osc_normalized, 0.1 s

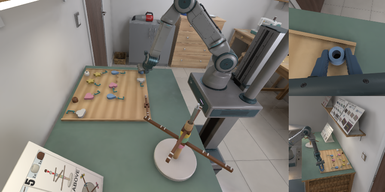R 499 -256 28, 20 -63 -75, -95 -30 0, 30. Base. Camera 587 721 597, -10 -76 -64, -99 6 8

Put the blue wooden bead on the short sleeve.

[0.001, 0.000, 0.026, 0.000, 0.000, 0.000, 0.99, 0.000, 0.000, 0.000]
